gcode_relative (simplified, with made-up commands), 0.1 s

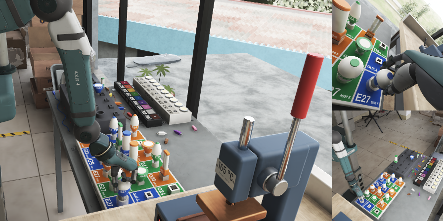R 192 492 104, 0 0 -100, 29 96 0, 17, tips -3 24 125, 33 67 125, 6 44 69. Base. Camera 1010 195 787, -81 41 -42, 41 91 10

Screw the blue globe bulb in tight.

G91 G1 X0.0 Y0.0 Z0.0 A0.0 B0.0 C0.0 S5.0
M100 (thumb) 2.0 -1.2 -1.1
M100 (index) -1.8 0.4 -0.9
